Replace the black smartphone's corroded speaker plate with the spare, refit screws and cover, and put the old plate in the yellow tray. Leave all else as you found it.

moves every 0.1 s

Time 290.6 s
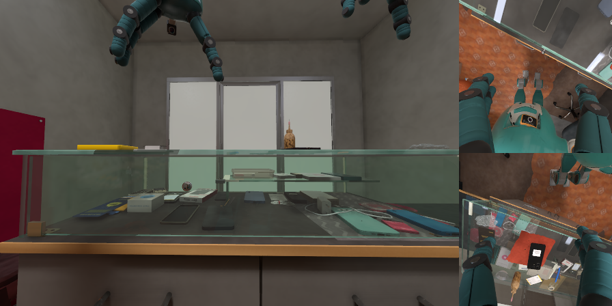C498 R566438313499600500408499461126t500425646i512574647m488574647e608416263 L478460310501600501592499539126t500575645i512426647m488426647e425418259 E478498

hold
R500497499e499496497 L500497500
R501490498501500500500e497486491 L501489499501500500500e499499504
R501481497e496475486 L501480498e499495505
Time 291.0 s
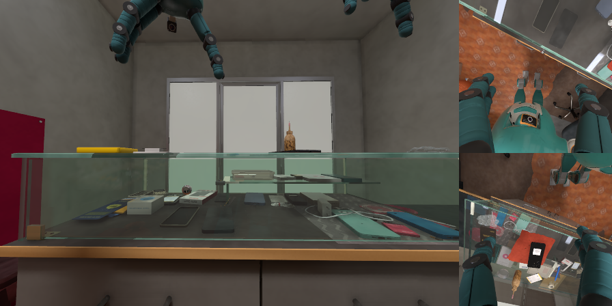C498 R567438312499600501408500461126t500425646i512574647m488574647e607416261 L479459309501600501592499539126t500575645i512426647m488426647e425421259 E478498

R501475497501500501500e494468485 L500474498501500501500e502488502
R501470498e492465485 L500469498501500501500e505483499
R501473498501500500500e492467487 L501473498e505482498
R500478499e495469489 L501477499e505481495
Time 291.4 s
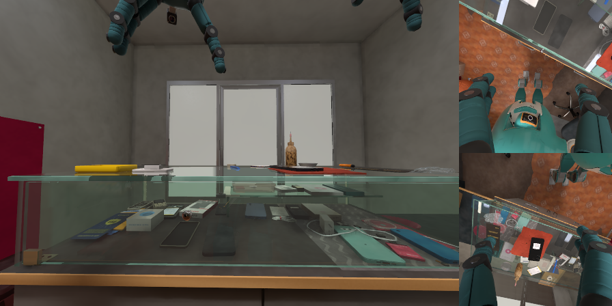C498 R568437310499600502408500461126t500425646i512574647m488574647e605413253 L480458307500600503592499539126t500575645i512426647m488426647e428425258 E478498

R500480499e497471491 L501480499500500500500e506482494
R500478500e497472493 L501479500e507482493
R500480500e497474495 L500480500e509483492
R499484502e498476497 L499484501e510486492
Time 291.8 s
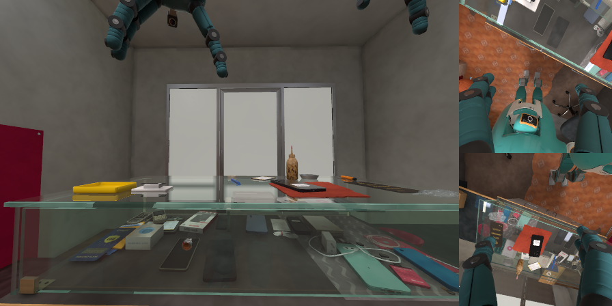C498 R568440308499600502408500462126t500425646i512574647m488574647e604413248 L480461306500600503592499539126t500575645i512426647m488426647e432430254 E478498

R498490504499500500500e497478500 L498491503499500500500e511490492
R497498507498500499500e496485503 L499500505498500499500e510497495
R497504507 L498506505e504504500
L498506503
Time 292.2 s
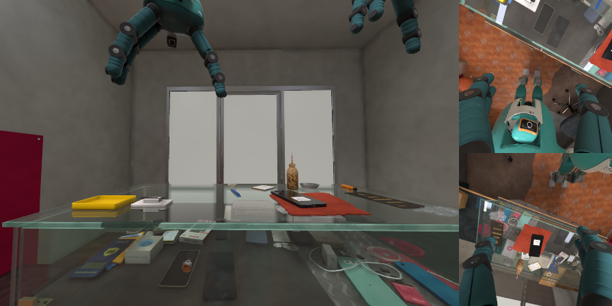C498 R567448310500600499408500462126t500425646i512574647m488574647e602414249 L479469307501600500592499539126t500575645i512426647m488426647e436436252 E478498

hold
hold
hold
E500511
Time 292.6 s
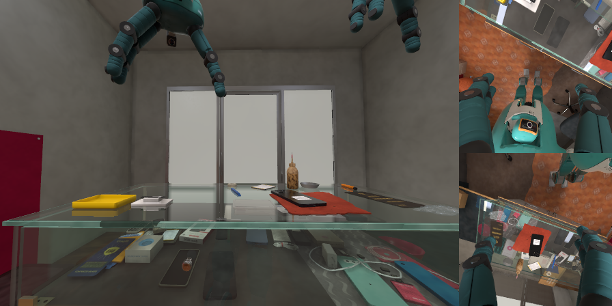C498 R567447310500600500408500462126t500425646i512574647m488574647e602414249 L480468307501600501592499539126t500575645i512426647m488426647e435436252 E478498

hold
hold
hold
hold
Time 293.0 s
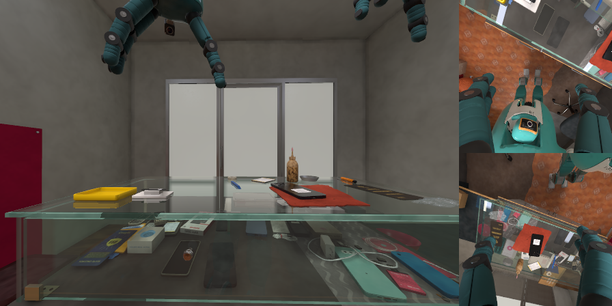C500 R567446310500600500408500462126t500425646i512574647m488574647e602413249 L480467307501600501592499539126t500575645i512426647m488426647e435435252 E478500

hold
B500498498
B502493492
B504485484
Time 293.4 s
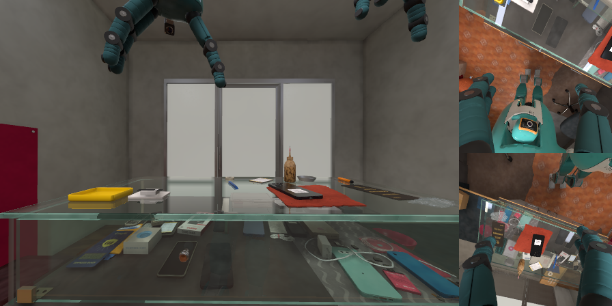C500 R567446310500600500408500462126t500425646i512574647m488574647e602413250 L479467307501600501592499539126t500575645i512426647m488426647e435435251 E478500

B506477476
B507472470
B507469467
B507469467
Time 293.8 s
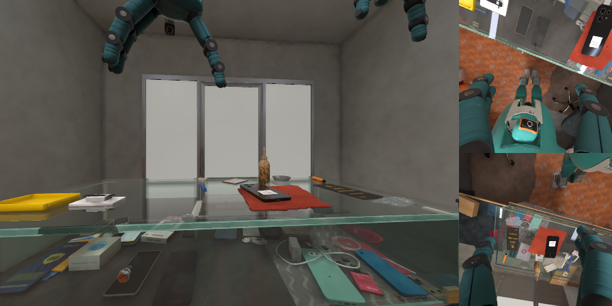C500 R567446310500600500408500462126t500425646i512574647m488574647e600413249 L480467307501600501592499539126t500575645i512426647m488426647e433435249 E478500

L500499499 B507471469
B506475473
B504481479
B503489488
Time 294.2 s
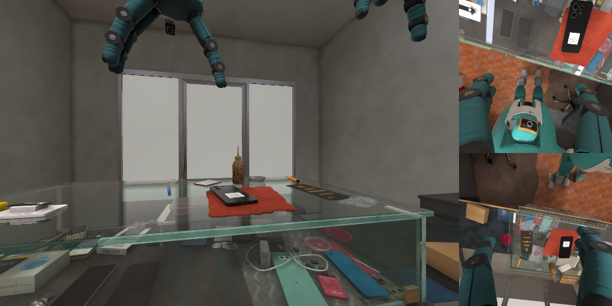C500 R567446310499600500408499462126t500425646i512574647m488574647e601413249 L480467307500600500592500539126t500575645i512426647m488426647e434434250 E478500

B502495494
B503494493
B506488485
B509479476
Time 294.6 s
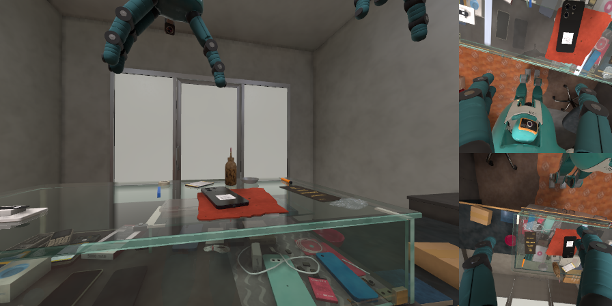C500 R567445310500600500408500462126t500425646i512574647m488574647e601413249 L480467307501600501592499539126t500575645i512426647m488426647e435435251 E478500

B512472469
B514468465
B514469465
B513472468
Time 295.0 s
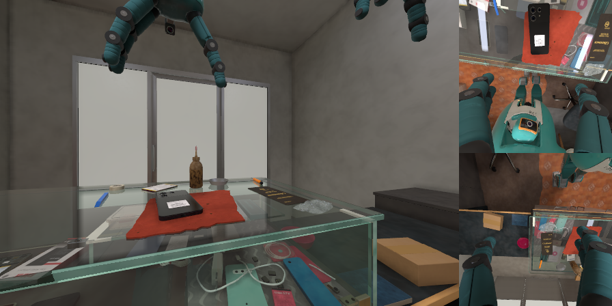C500 R567446310499600500408499462126t500425646i512574647m488574647e600413248 L480467307500600501592499539126t500575645i512426647m488426647e434434249 E478500

B511476473
B508483480
B504492490
hold
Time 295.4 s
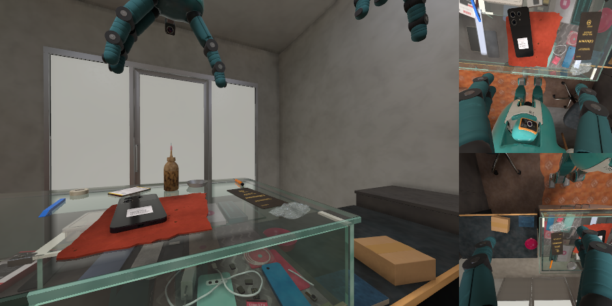C500 R567446310499600500408499462126t500425646i512574647m488574647e601413248 L480467307500600500592500539126t500575645i512426647m488426647e435434251 E478500

hold
hold
hold
hold
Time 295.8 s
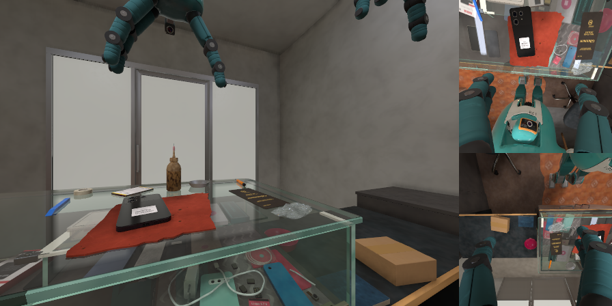C500 R567446310500600500408500462126t500425646i512574647m488574647e602413249 L480467307501600501592499539126t500575645i512426647m488426647e435435251 E478500

hold
hold
hold
hold
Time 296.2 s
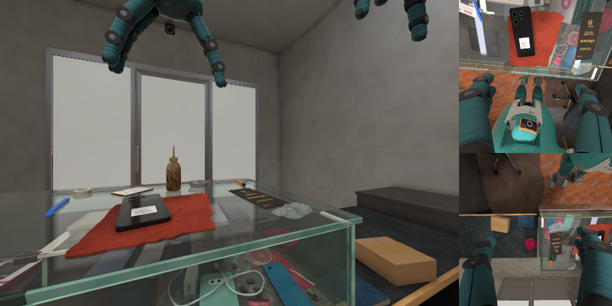C500 R567446310500600500408500462126t500425646i512574647m488574647e602413249 L480467307501600501592499539126t500575645i512426647m488426647e436435252 E478500

hold
hold
hold
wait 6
R497502500t500501500i500499500m500499500 L498503501t500499500i500501500m500501500
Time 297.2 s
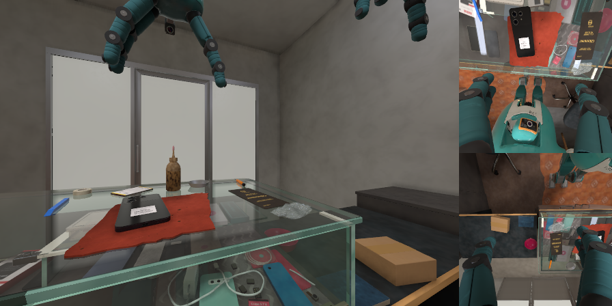C500 R567446310500600500408500462126t500425646i512574647m488574647e602413249 L480467307501600501592499539126t500575645i512426647m488426647e435435252 E478500

R480511500501499500500t500509500i500491500m500491500e500502506 L488517509500498500500t500491500i500509500m500509500e493502499
R461521499502498501500t500512500i500488500m500488500e500505514 L477532518500495500500t500488500i500512500m500512500e488509502
R452526500502498501500t500511499i500489499m500489499e498507519 L471538523500494500500t500489500i500511500m500511500
R452526500502498501500t500508499i500491499m500491499e493506521 L471540523499495500500t500492500i500511500m500511500
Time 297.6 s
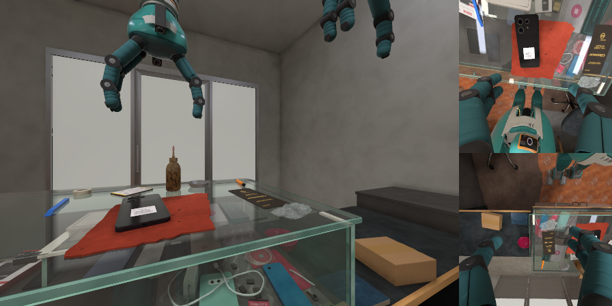C500 R551455310499600503409500460105t500438645i512560647m488560647e601414254 L470481315500600500589500545106t500562646i512439647m488439647e431439253 E478500

R452525499503497502500t500506500i500496500m500496500e491506521 L472539522500495500500t500494500i500511500m500511500
R452525498503497502500t500500501i500497500m500497500e488506522 L474538521500494500500t500494500i500511500m500511500
R453525498502498502500t500511502i500487501m500487501e483505523 L477537518500495500500t500494500i500511500m500511500
R455524499502498502500t500501500i500499500m500499500e483507523 L482535515500496501500t500493500i500511496m500511496
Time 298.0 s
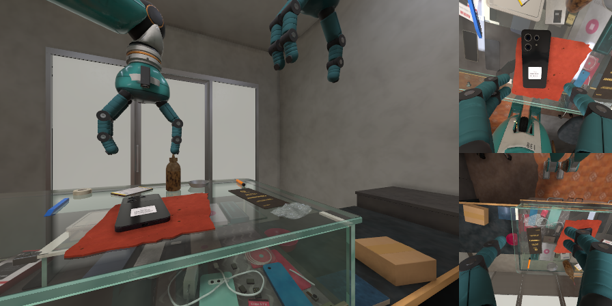C500 R530465309497600507410500457089t500445647i512551647m488551647e595417264 L459497323500600500586500552085t500555646i512453647m488453647e428449256 E478500

R466519499502498502500t500504500i500497500m500497500e488509521 L489526509t500492499i500504499m500504499
R479512499t500497499i500505500m500505500e494510517 L496516503t500492500i500504496m500504496
R486507499501499502500t500498499e497511516 L500509501501500500500t500491496
R486508499e496513518 L499510501t500499500i500504499m500504499
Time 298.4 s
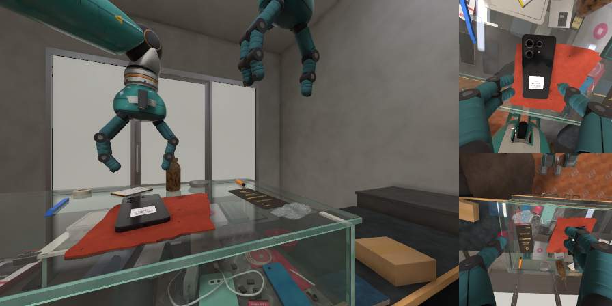C500 R521470309495600509411500455094t500443646i512555647m488555647e590421272 L457505325500600500585500553068t500544644i512459643m488459643e427453257 E478500

R485508499500499501500e496515519 L499509501t500488499i500512497m500512497
R485509499500498500500e495523526 L498511501t500496500i500502500m500502500
R489507501501499501500e497527527 L498514501t500486498i500506499m500506499e497507501
Re499518516 L499522501t500504498i500494500m500494500e498510500
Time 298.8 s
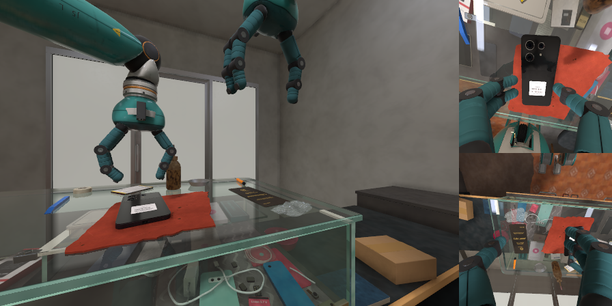C500 R516473309494599510411499454095t500443646i512555647m488555647e588430283 L456510325500600500585500553052t500535644i512466642m488466642e425456257 E478500

L501520501t500502500i500498500m500498500
R500503499 L501520498t500507498i500494500m500494500
L500505500t500503498
hold
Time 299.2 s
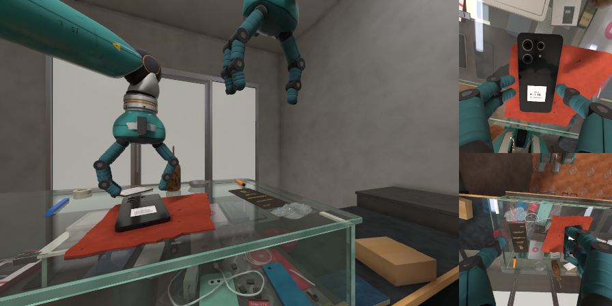C500 R516473309494599510411499454095t500443646i512555647m488555647e588431283 L457516325500600500585500552064t500541642i512460642m488460642e424459257 E478500

Li500499500m500499500
hold
hold
R501500500500499501500
R502500501500499503500e507498496
